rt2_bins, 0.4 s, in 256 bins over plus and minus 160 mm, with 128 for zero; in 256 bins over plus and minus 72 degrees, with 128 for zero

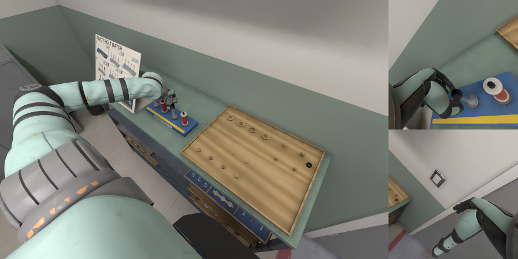R 405 -351 507, 0 0 -100, 100 0 0, 81, tips 13 -10 103, 18 89 104, 3 90 105. L 429 499 95, 0 -1 -100, -89 -46 1, 6, tips 15 -25 90, 15 -51 91, 6 -37 60. Base. Head 40 47. Camera 97 52 584, 46 44 -77, 64 -76 -6

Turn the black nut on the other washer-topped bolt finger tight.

0 128 128 128 128 128 128 0 128 128 128 128 128 128 128 128 128 128 128 128 128 129 59 255 129 126 128 128 130 127 128 128 125 128 128 128 128 128
